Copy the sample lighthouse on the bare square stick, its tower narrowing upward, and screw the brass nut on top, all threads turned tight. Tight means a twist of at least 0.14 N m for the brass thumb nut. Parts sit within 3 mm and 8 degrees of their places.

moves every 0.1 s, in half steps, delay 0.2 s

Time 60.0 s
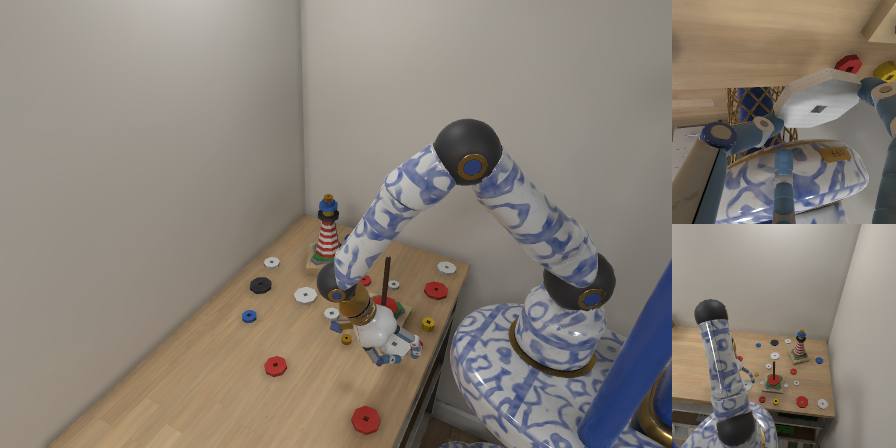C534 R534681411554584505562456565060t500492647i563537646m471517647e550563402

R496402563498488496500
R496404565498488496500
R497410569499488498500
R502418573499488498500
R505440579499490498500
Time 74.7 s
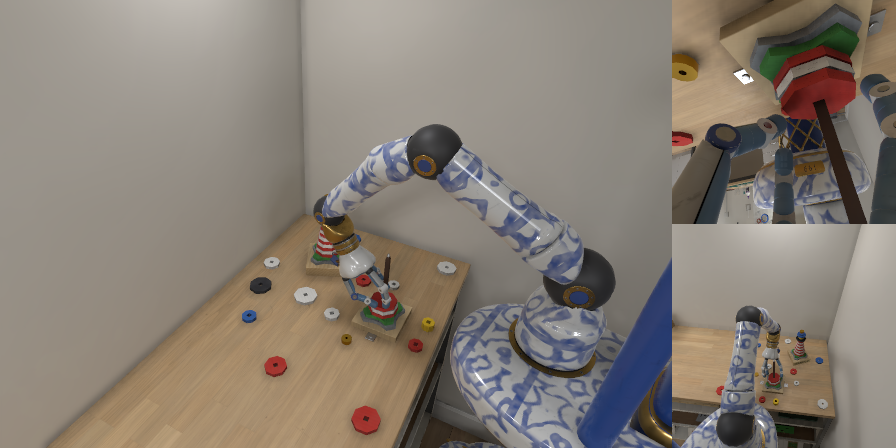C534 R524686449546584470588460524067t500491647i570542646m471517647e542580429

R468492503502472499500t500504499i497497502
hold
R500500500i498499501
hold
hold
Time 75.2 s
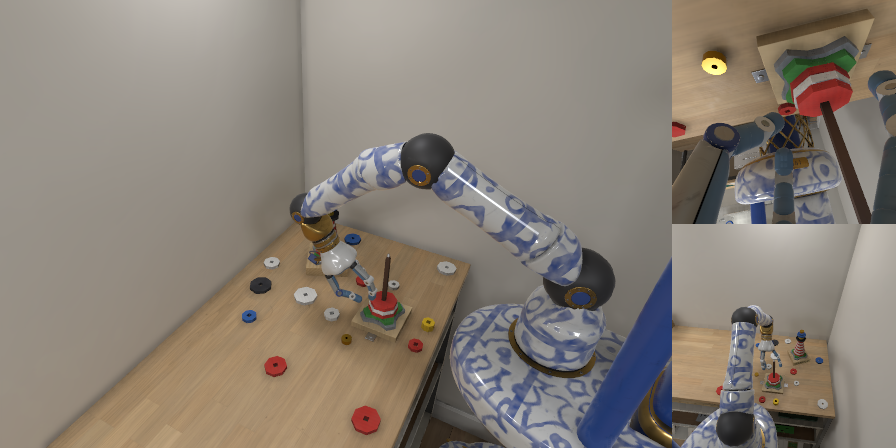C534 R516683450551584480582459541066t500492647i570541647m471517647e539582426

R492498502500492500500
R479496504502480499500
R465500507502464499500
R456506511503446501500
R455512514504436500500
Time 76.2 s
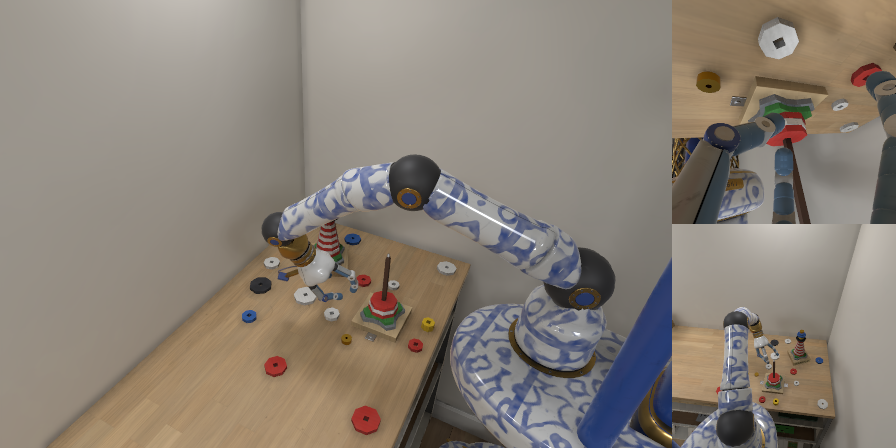C534 R501687456550584521537457583065t500492647i570541647m471517647e532590417

R458532533502438504500
R457530534502444504500
R460528532502454504500
R465524527502468504500
R477514516501482502500
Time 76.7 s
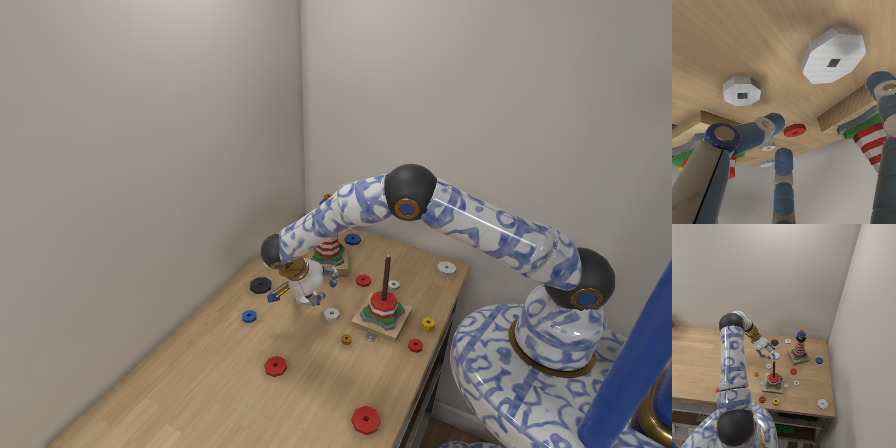C534 R489695465530584546488456589065t500492647i570541647m471517647e531593415

R492504506
hold
hold
R513514511501498502500
R524528521501496502500
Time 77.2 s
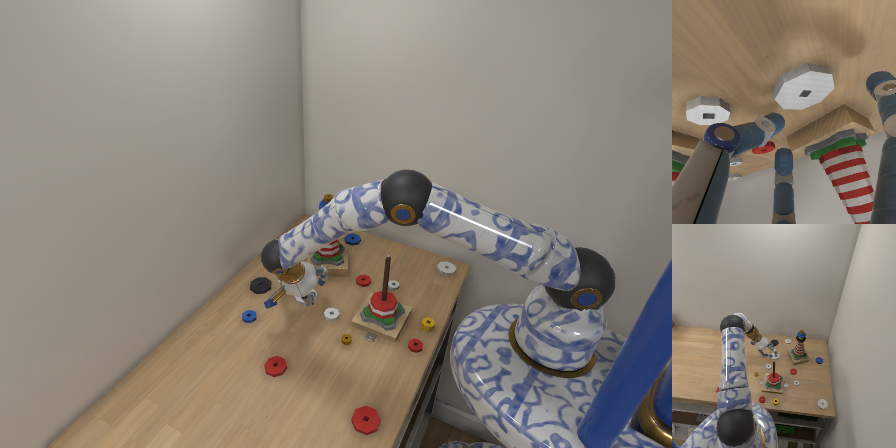C534 R485698468524584549478455587065t500492647i570541647m471517647e530594415

R520534517
R511534508500498500500
R504520503
hold
R500500500
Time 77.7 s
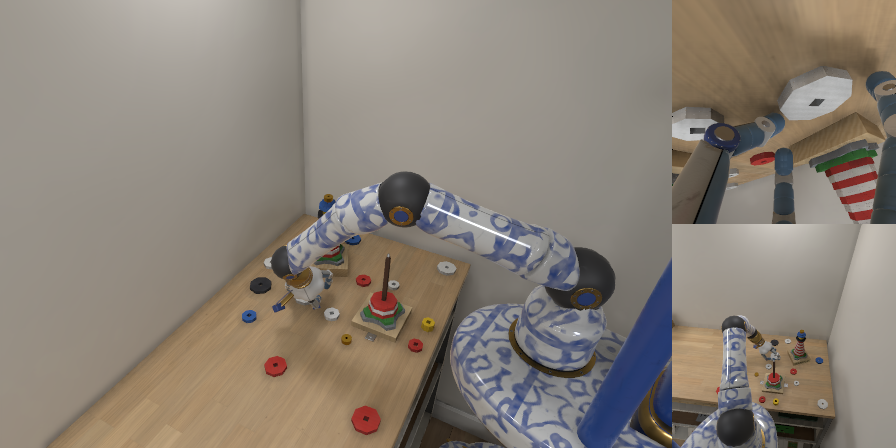C534 R489705472522584550477455586065t500492647i570541647m471517647e529597416

hold
Rt500499500i500500499
Ri499499499
Rt500498500i499499500
Ri497498500
Rt500498501i496498501
hold
Rt500498502i496498500
Rt500499502i497498500
Ri497498500
Ri496498500
Rt500498501i496498500
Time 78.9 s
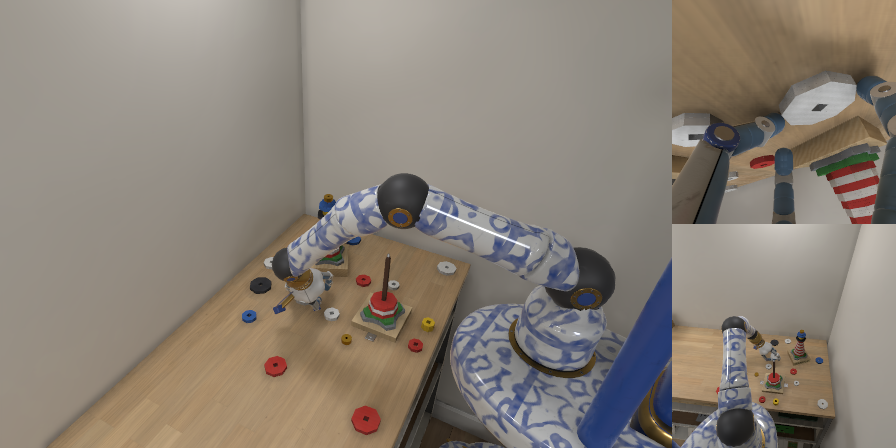C534 R489705472522584550477455586060t500492647i562536647m471517647e529597416

Rt500497500i496498500
Ri496497500
Rt500497499i496497500
Ri496496500
Ri495495500
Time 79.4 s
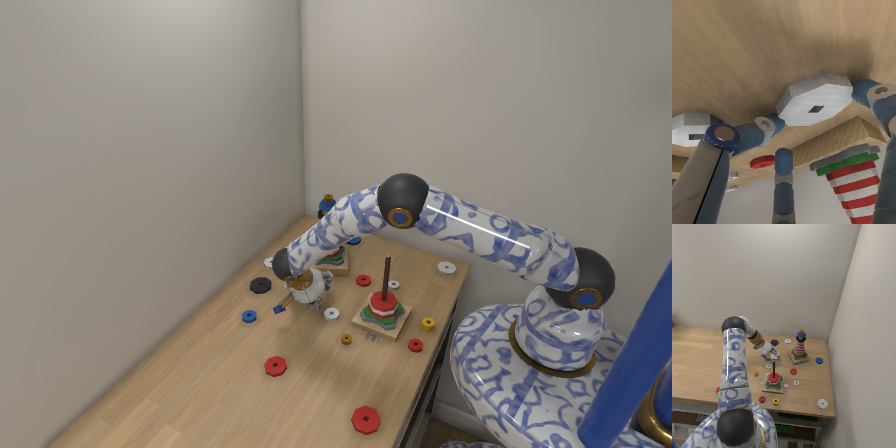C534 R489705472522584550477455586057t500492647i559534647m471517647e529597416

Rt500499501i494495500
Rt500502501i492495501
Rt500506500i490495501
Rt500508499i488495501
Rt500507499
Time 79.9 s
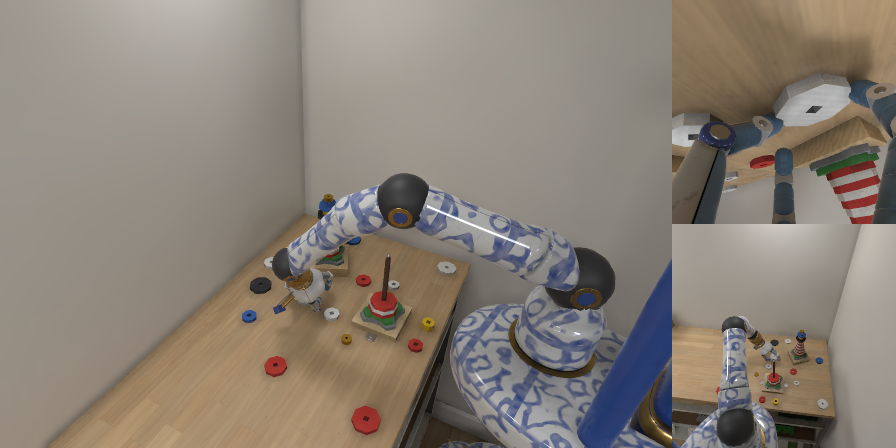C534 R489705472522584550477455586056t500491647i558532646m471517647e529597416

R502496499
R507478496t500503498i489492501
R514454493500502500500t500501497i490491501
R527430486500508500500t500497498i491490501e528440497
R539416480500518500500t500496498i491489501
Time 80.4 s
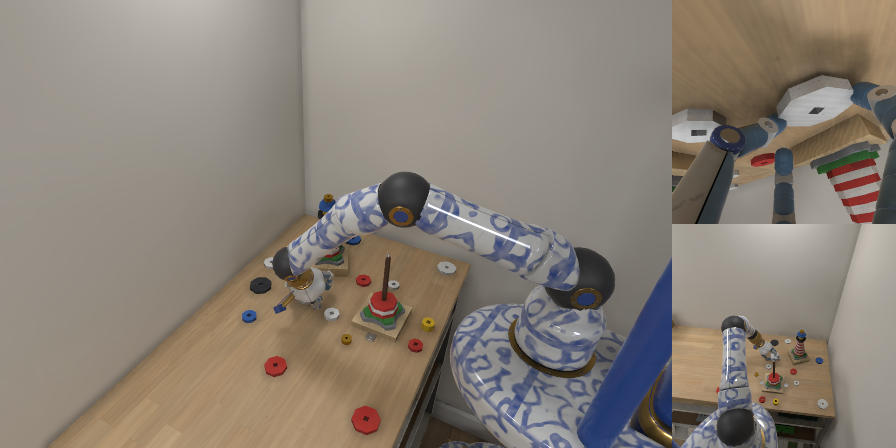C534 R490702471522584550477455586055t500493648i557534646m471517647e531592415

R546406472499528498500t500498497
R551400467499536498500
R552400466499542498500
R554400465499548498500
R556402464499548498500
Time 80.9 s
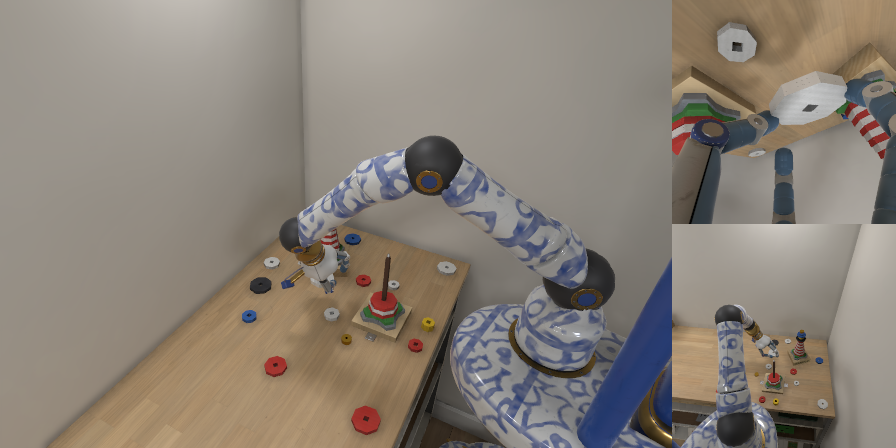C534 R502678464532584544497455589058t500486645i556529646m471517647e542573412

R559406465499548498500
R566412466498546496500
R571424468498542496500
R577444471498536496500
R574464478499528498500
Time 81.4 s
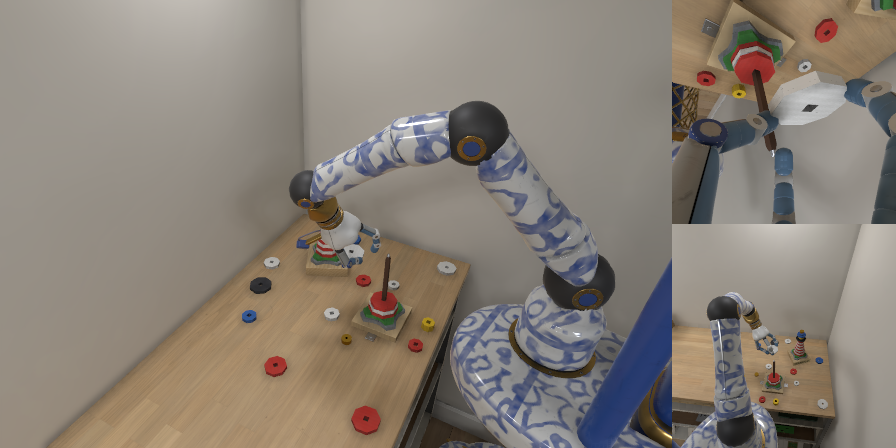C534 R518652454547584526534456583058t500486645i556529646m471517647e556559409

R560482485499518498500
R542492490499510498500
R521498493499506498500
hold
hold
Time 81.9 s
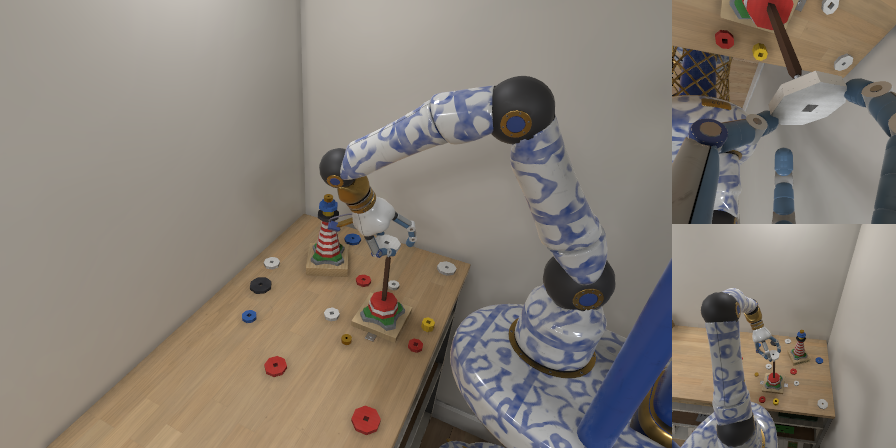C534 R534646449551584517548456576058t500486645i556529646m471517647e566552408

R498514505500498496500
R499528507499498494500
R498528505498498496500
R501520502
R502516499
